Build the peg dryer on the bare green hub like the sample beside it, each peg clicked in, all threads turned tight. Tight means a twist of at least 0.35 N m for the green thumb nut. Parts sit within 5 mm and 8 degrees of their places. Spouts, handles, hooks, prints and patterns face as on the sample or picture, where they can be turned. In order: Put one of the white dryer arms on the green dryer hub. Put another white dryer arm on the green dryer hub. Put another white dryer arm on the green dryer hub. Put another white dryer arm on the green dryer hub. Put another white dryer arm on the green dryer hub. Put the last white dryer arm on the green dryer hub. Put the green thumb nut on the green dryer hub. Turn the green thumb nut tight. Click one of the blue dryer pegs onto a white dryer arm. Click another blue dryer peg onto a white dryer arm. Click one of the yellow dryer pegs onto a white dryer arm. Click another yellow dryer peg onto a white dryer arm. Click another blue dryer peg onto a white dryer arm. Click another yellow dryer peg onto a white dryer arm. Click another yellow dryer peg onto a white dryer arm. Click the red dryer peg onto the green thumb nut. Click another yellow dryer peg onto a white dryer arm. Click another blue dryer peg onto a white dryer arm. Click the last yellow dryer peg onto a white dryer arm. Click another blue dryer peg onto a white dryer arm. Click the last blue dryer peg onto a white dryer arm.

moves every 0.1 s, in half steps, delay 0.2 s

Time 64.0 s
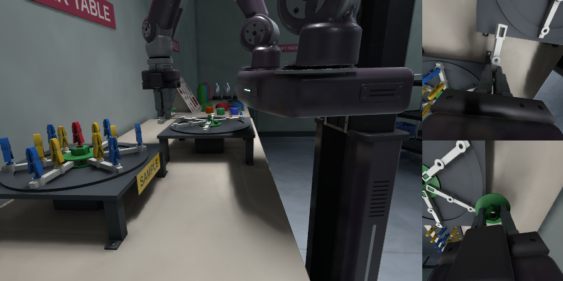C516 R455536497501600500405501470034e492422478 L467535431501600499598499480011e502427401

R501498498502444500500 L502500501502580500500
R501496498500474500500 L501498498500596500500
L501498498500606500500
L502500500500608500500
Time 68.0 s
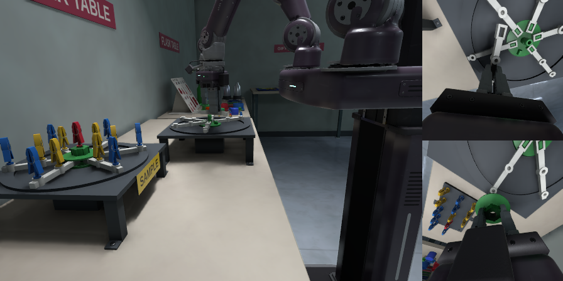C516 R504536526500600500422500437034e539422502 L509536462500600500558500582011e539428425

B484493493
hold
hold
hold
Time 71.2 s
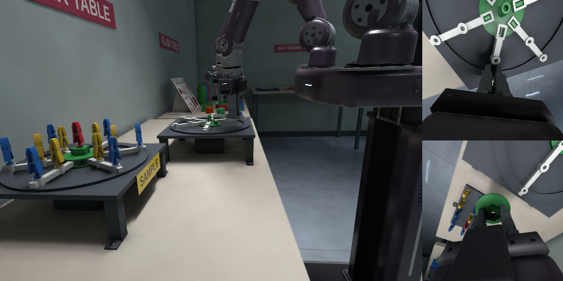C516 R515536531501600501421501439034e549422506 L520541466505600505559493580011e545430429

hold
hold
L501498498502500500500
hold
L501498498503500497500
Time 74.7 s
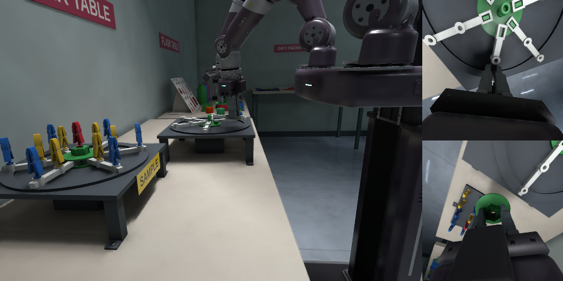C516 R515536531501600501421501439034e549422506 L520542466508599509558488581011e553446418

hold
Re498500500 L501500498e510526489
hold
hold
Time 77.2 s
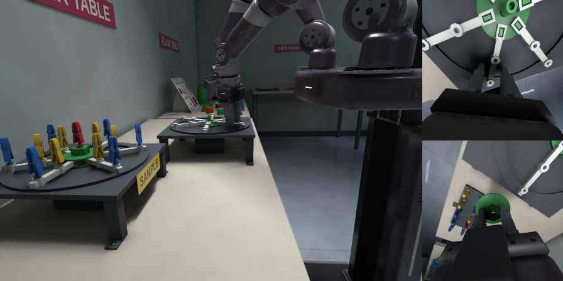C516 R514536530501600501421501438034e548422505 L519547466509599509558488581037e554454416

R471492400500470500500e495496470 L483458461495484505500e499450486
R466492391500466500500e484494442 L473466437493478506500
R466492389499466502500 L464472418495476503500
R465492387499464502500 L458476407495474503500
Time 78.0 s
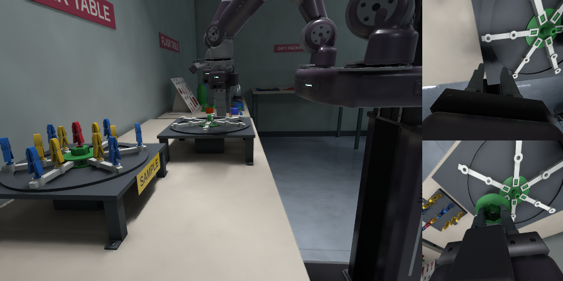C516 R502534491500600502454502411034e542420483 L507534442502600505534495594037e554440403

R494510473498492500500 L454474402492472502500
R498508490 L457476403496472501500
L457474403496472501500
L456474401498470500500
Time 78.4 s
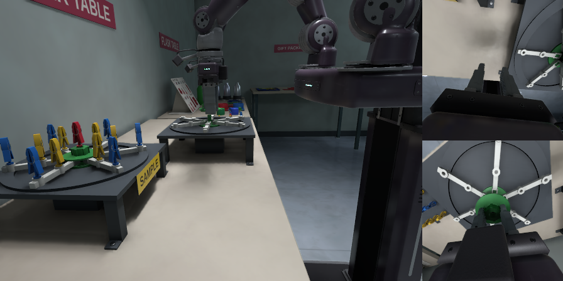C516 R498536482500600501464501407034e540422479 L498529422501600501513499599037e552437396

R502498500 L457476403498470500500
L456476401498470500500
L457476403498472500500
R502498500 L458476409498474500500
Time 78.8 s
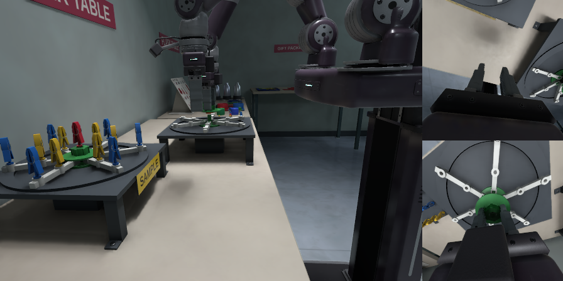C516 R498536481500600501464501407034e540422479 L489524401500600501492499600037e548433389

L466480426498478500500
L478486448498484500500
L487492470498490500500
Le477462497
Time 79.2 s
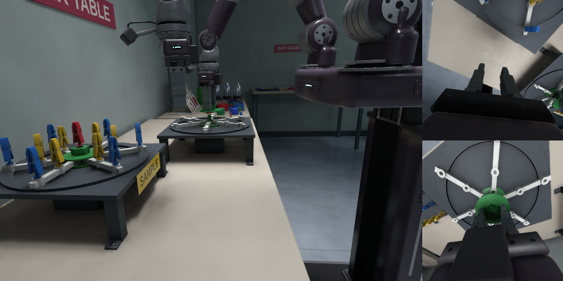C516 R498536481500600501464501407034e540422479 L481520384501600501475499597037e541430383

L500496498
Le484466502
Le484466502
hold
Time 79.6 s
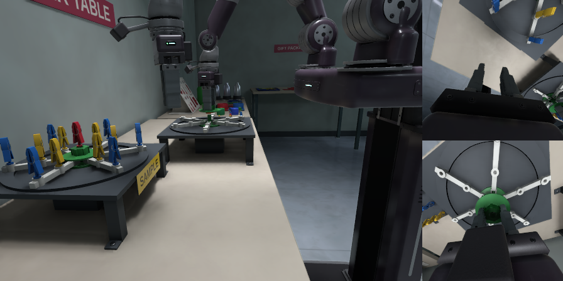C516 R498536481500600501464501407034e540422479 L479519382500600500472500596037e540429382

hold
R500502500
R500506500
R500514500
R500518502
R502522501
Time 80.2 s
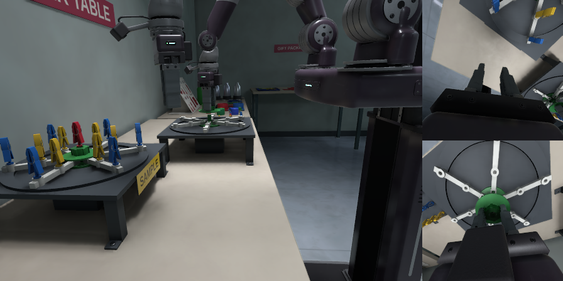C516 R498537481500600501464501407034e539423479 L479519382500600500472500596037e540429383

R502524500
R502520500
R502514500
hold
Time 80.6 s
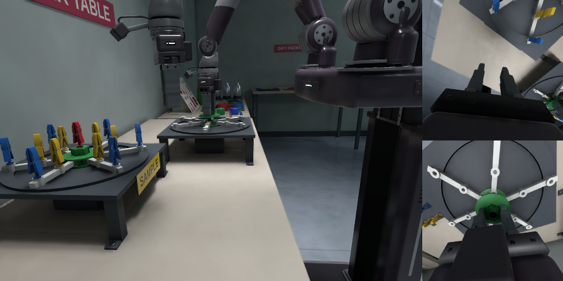C516 R498542482500600501464501407034e536426479 L479519382500600500472500596037e540429382

hold
hold
R502498501500522500500
R502498501500550500500
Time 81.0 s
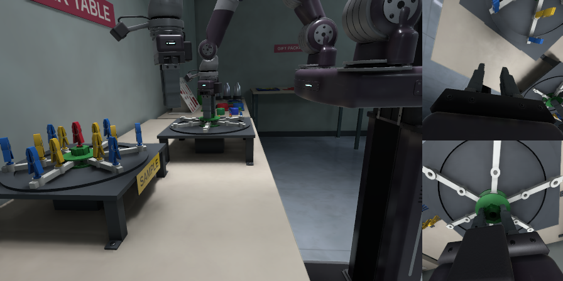C516 R498544481500600501464501407034e536427479 L479519382500600500472500596037e540429382

R500498500500578500500
R500500500498598500500
R502500500498608500500
R502498500500612500500
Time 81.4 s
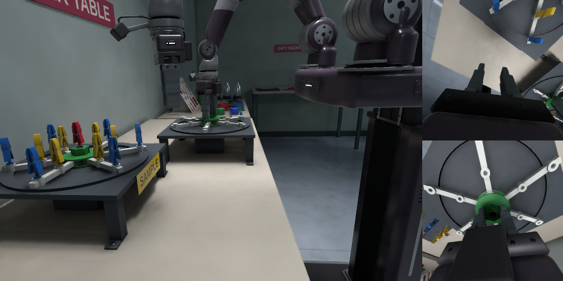C516 R498544482501600501429501429034e536427479 L479519382500600500472500596037e540429383

R500498500500614500500
R500498500500614500500
R500498500499612502500
R500498500499614502500
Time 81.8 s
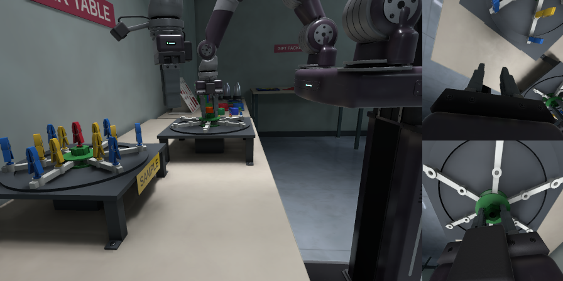C516 R498544482501600500400501503034e535427479 L479519382500600500472500596037e540429383

R500498500498614500500
R500498500498612500500
R500498500500614500500
R500498502500614502500
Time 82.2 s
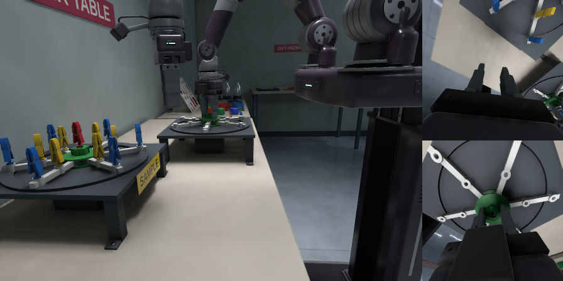C516 R498544482501600499434501575034e535428480 L479519382500600500472500596037e540429383

R500498502499612502500
R502498500499612502500
R502498500498614500500
R502498500498614500500
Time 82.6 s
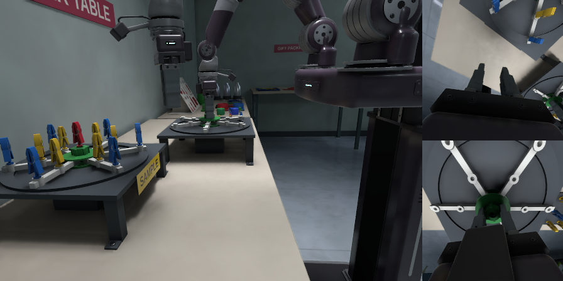C516 R498544482500600499510501599034e536427480 L479519382500600500472500596037e540429382

R500498500498612500500
R502498500500612502500
R502498500500612502500
R502498500499614502500
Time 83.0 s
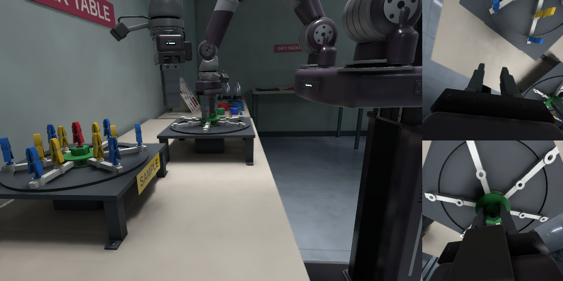C516 R498544482500600499580500560034e536427480 L479519382500600500472500596037e540429383

R502498500498614500500
R502498500498614500500
R502498500499612502500
R502498500499612502500
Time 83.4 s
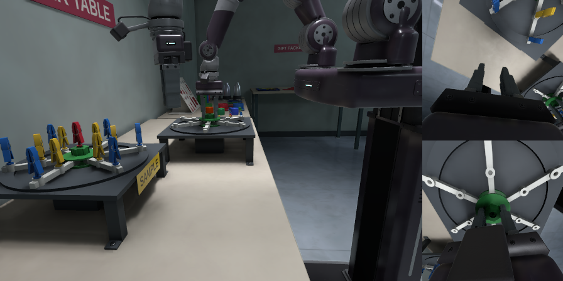C516 R498544482500600500598500482034e536427479 L479519382500600500472500596037e540429383

R500498500500612500500
R500498500500610500500
R500498500500590502500
R502498500499566502500
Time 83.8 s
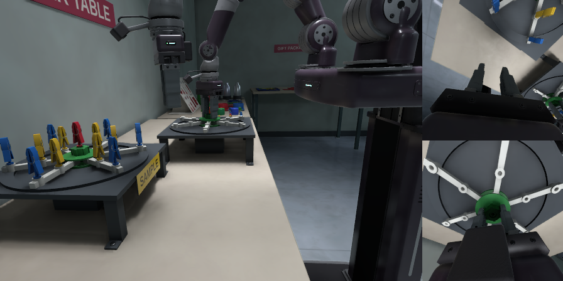C516 R498544482500600501554501416034e536427479 L479519382500600500472500596037e540429383

R502498500499536502500
hold
R500498500500502500500
hold
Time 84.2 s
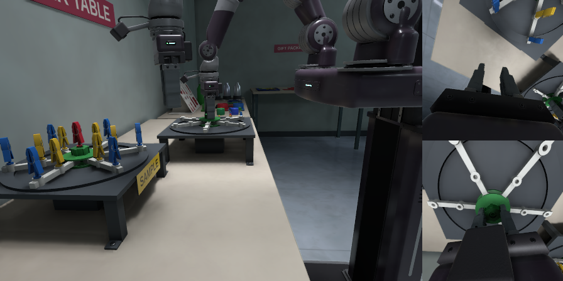C516 R498544482500600501517501401034e536427479 L479519382500600500472500596037e540429383

hold
R500496500500500502515
R500496500500496502500
R500494500500478502500
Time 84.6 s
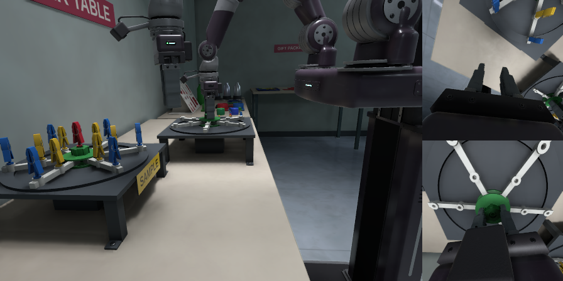C516 R498544482500600501517501401034e536427479 L479519382500600500472500596037e540429383

R504496499500454500500
R504498499500424500500
R502498500500400500500
R502498500502390500500
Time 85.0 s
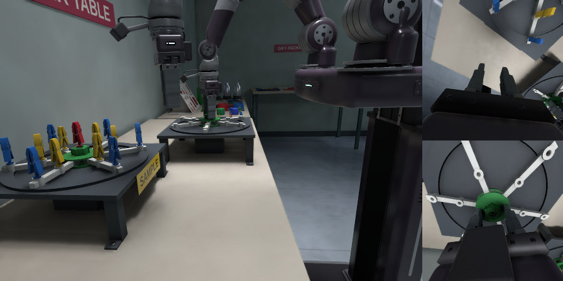C516 R498544482500600501539501408049e536427479 L479519382500600500472500596037e540429382

R502498500502388500500
R502500500500386500500
R502498501500386500500
R502498501500388500500
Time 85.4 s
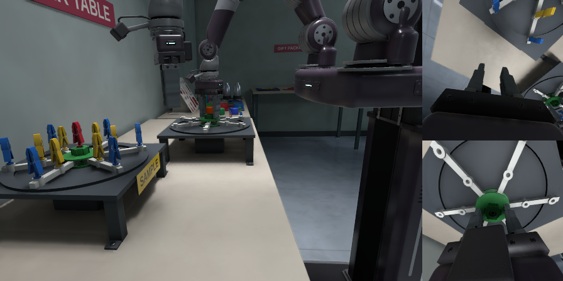C516 R498544481499600500593501464049e536427479 L479519382500600500472500596037e540429383

R502498500500388500500
R500500500500386500500
R502498500502386500500
R502498501502388500500
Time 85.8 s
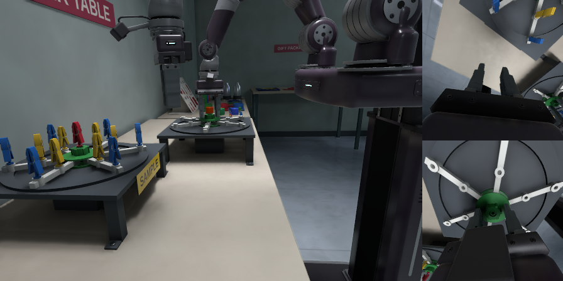C516 R498544481499600499590501544049e536427480 L479519382500600500472500596037e540429383

R502498501500388500500
R502498500500386500500
R502498500502386500500
R502498500502388500500
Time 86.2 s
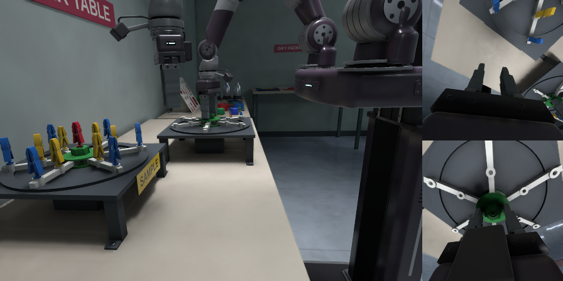C516 R498544482500600499529501596049e536427480 L479519382500600500472500596037e540429383

R502500500500388500500
R502500501500386500500
R502498501500388500500
R502498501502388501500
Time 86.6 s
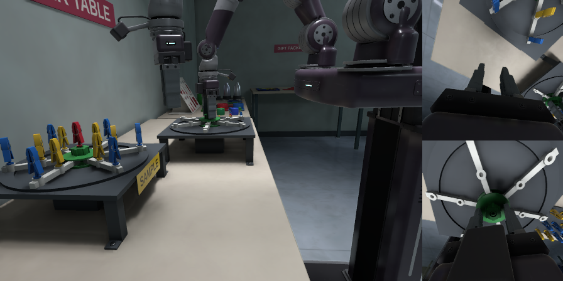C516 R498544481501600499449501586049e536427480 L479519382500600500472500596037e540429383

R502498500502386501500
R502498500500386500500
R500498500500388500500
R500498502502388500500
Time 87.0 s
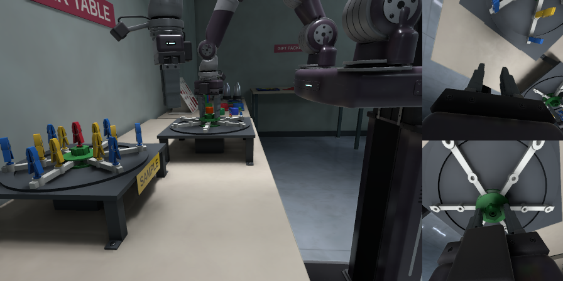C516 R498544482501600500402501521049e536427479 L479519382500600500472500596037e540429383

R502498500502388500500
R502498500500388500500
R502498500500390500500
R502498501500410502500
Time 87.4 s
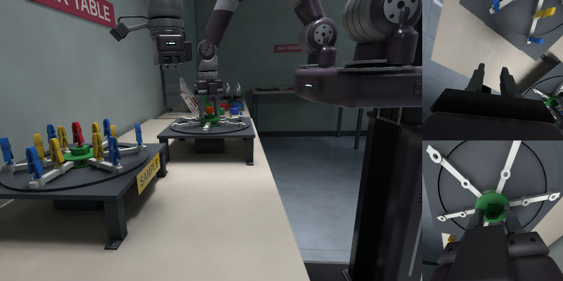C516 R498544482501600501418501443049e536427479 L479519382500600500472500596037e540429383

R502498501500434502500
R502500500500464500500
hold
hold
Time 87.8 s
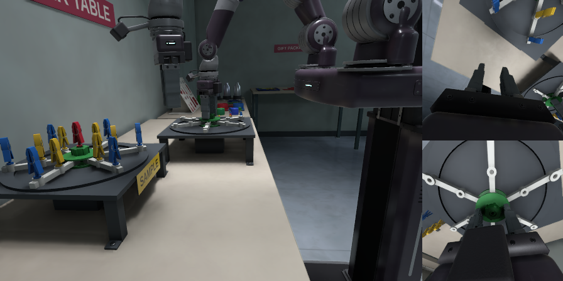C516 R498544482500600501463501407049e536427479 L479519382500600500472500596037e540429383

hold
R502498501500500500460
R502498501500500500460
R502498500500500500460
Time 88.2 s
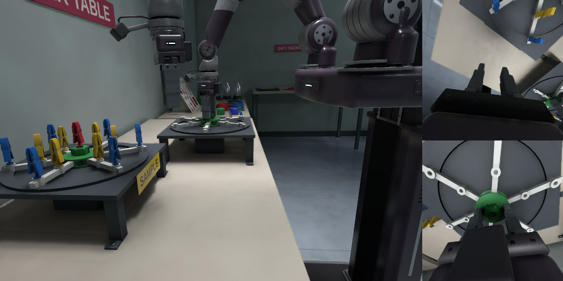C516 R498544482500600501465501406040e536427479 L479519382500600500472500596037e540429383

hold
R502498500500512500500
R502498500500534500500
R502498500500564500500
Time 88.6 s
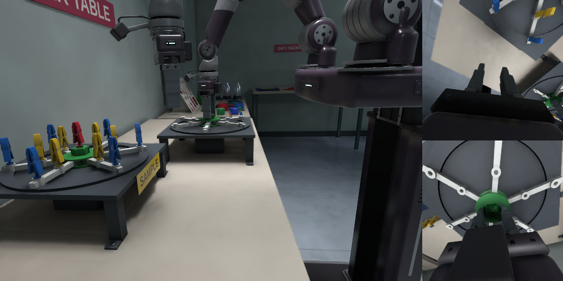C516 R498544482500600501462501407037e536427479 L479519382500600500472500596037e540429383

R502498500500590500500
R502498500498606500500
R502498500498612500500
R502498500500614500500
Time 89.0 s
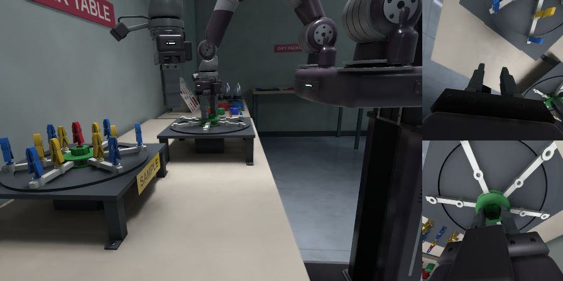C516 R498544482501600501417501444037e536427479 L479519382500600500472500596037e540429382

R502498500500614500500
R502498500498614500500
R502498500498614500500
R500498500498612500500
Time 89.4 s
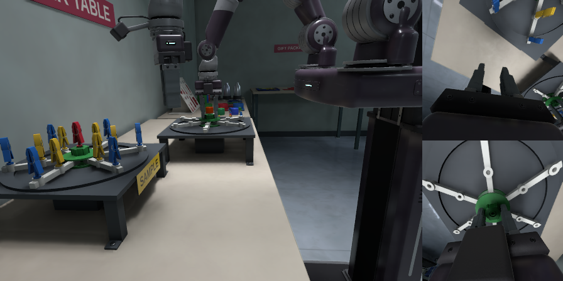C516 R498544482501600500403501524037e536428479 L479519382500600500472500596037e540429382

R500498498500614500500
R500498498500614502500
R500498500499614502500
R500498500499612502500
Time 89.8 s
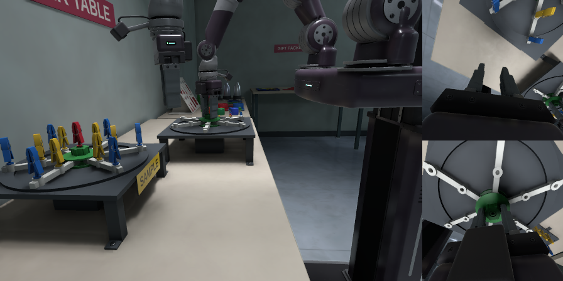C516 R498544482501600500451501587037e536428479 L479519382500600500472500596037e540429383

R500498500499614502500
R500498500499614502500
R500498500499612502500
R500498500499612502500
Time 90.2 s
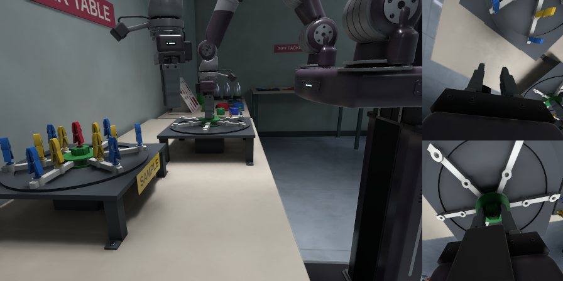C516 R498544482500600499531501595037e536427480 L479519382500600500472500596037e540429382

R500498500499612502500
R500498500498612500500
R500498500500614500500
R500498500500614502500
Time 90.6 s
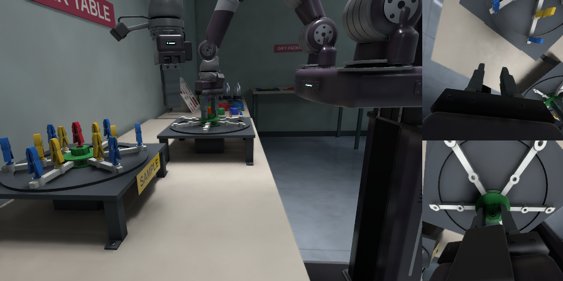C516 R498544482500600499590500543037e536427480 L479519382500600500472500596037e540429382

R500500500500614502500
R500500500499614502500
R500498500499614502500
R500498500499614502500
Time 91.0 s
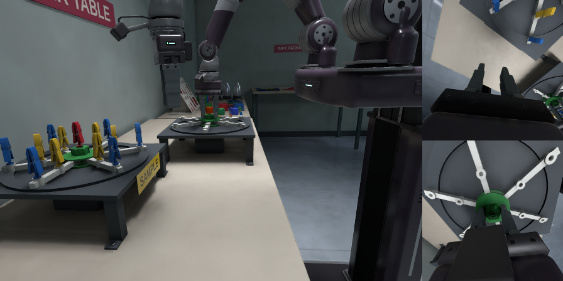C516 R498544482500600500592500462037e536427479 L479519382500600500472500596037e540429382

R502498500500614502500
R502498500500600500500
R502498500498578500500
R500498502499550502500
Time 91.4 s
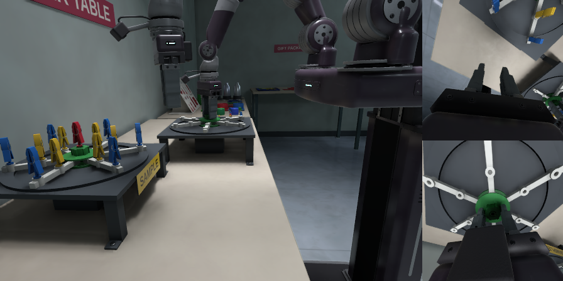C516 R498544482500600501538501407037e536428479 L479519382500600500472500596037e540429383

R502498501500522502500
R502498500
hold
R500498500500500500500
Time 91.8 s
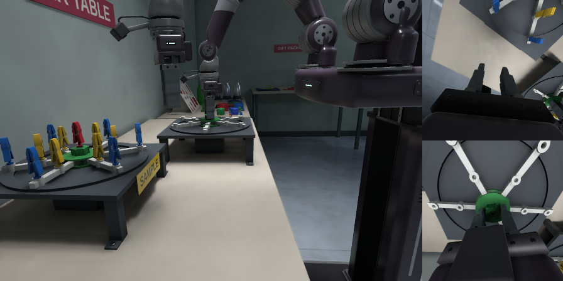C516 R498544482500600501516501401037e536427479 L479519382500600500472500596037e540429383

hold
hold
R502498500500500500512
hold
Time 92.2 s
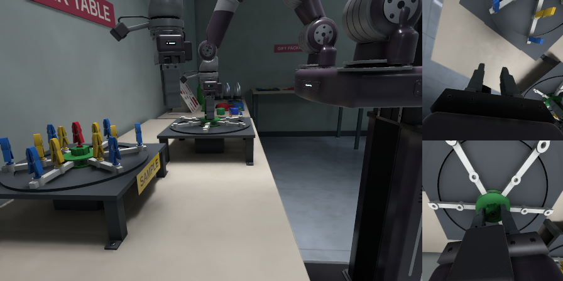C516 R498544482500600501516501401037e536428479 L479519382500600500472500596037e540429383

hold
hold
R502498501500488502500
R502498501500466502500
R502498500500438500500
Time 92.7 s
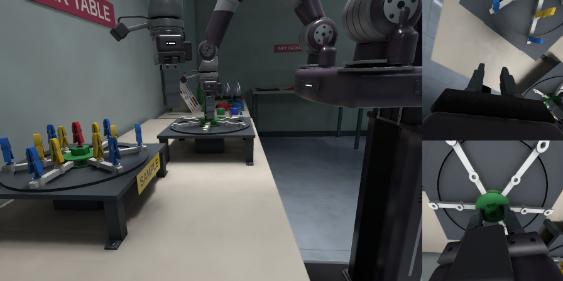C516 R498544482500600501516501401049e536427479 L479519382500600500472500596037e540429383

R502500500502410500500
R502500500502394500500
R502498500500386500500
R502498500500388500500
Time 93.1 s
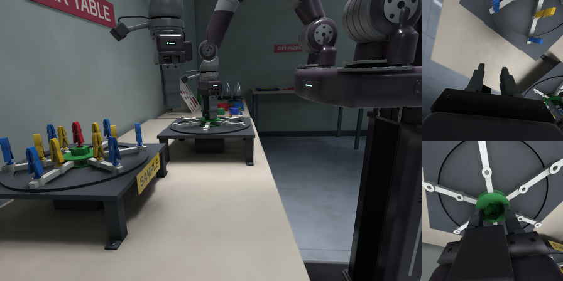C516 R498544482499600501563501422049e536427479 L479519382500600500472500596037e540429383

R502498501500388500500
R502498500502386500500
R500498500502386500500
R502498500500386500500
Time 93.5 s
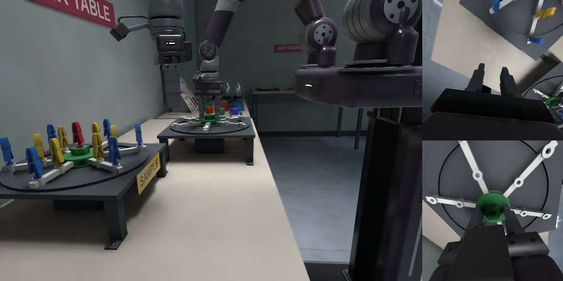C516 R498544482499600500600501493049e536427479 L479519382500600500472500596037e540429383

R502498501500388500500
R502498501502388500500
R502498500502388500500
R502500500500388500500
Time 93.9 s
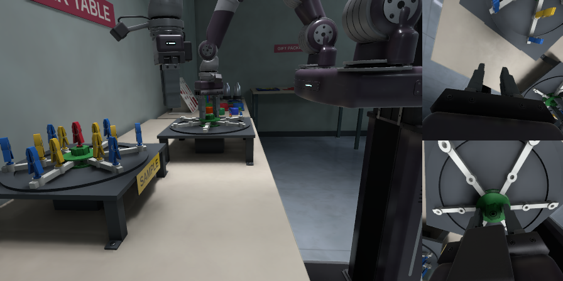C516 R498544482499600499572501569049e536427480 L479519382500600500472500596037e540429383

R502500500500386500500
R502498501502386500500
R502498500502388500500
R502498500500388500500
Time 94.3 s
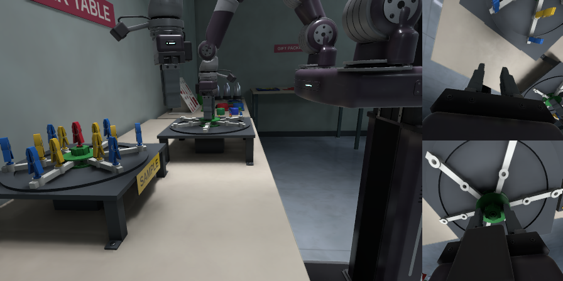C516 R498544482500600499499501600049e536428480 L479519382500600500472500596037e540429383

R502498500500388500500
R502498501502388500500
R502498501502388501500
R502498500500386500500
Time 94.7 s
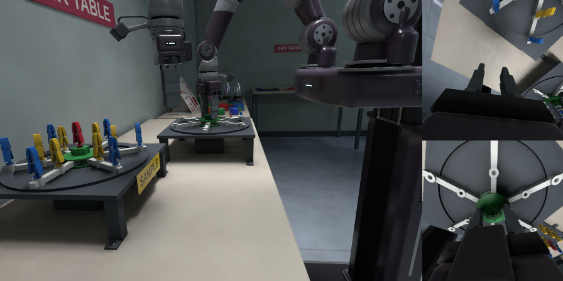C516 R498544482501600499426501568049e536428480 L479519382500600500472500596037e540429383

R502498500500386500500
R500498500502388500500
R502500501502386500500
R502498501500386500500
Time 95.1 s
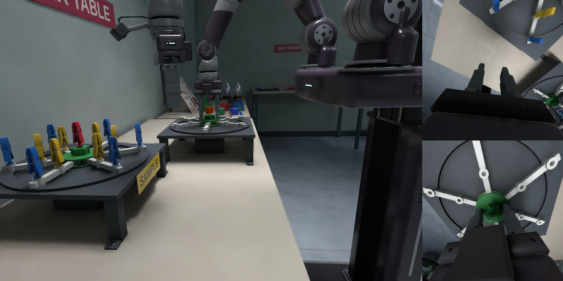C516 R498544482501600500400501492049e536428479 L479519382500600500472500596037e540429383

R502498500500388500500
R502498500500400502500
R502500500500422502500
R500498500500450500500
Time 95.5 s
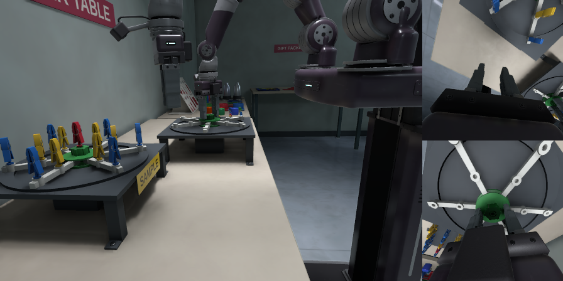C516 R498544482501600501438501422049e536428479 L479519382500600500472500596037e540429383

R500498500500478500500
hold
hold
hold
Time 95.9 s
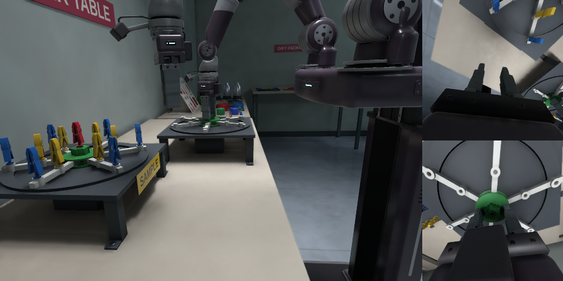C516 R497544482500600501465501406049e536428479 L479519382500600500472500596037e540429383

R502498501500500500460
R502498501500500500460
R502498500500500500460
R502498500500500500490
R502498500500512500490
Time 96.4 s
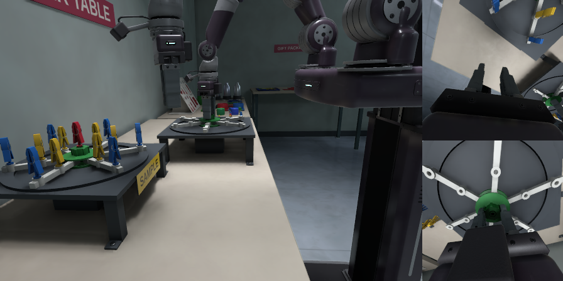C516 R498544482500600501464501407034e536428479 L479519382500600500472500596037e540429383

R502498500500532500490
R502498500500558500500
R502498500500586500500
R502498500498602500500
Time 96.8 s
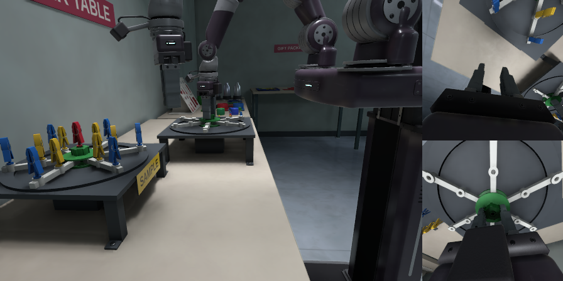C516 R498544482501600501450501413034e536428479 L479519382500600500472500596037e540429383

R502498500498608500500
R502498500498608500500
R501500498500610500500
R501500498500610500500
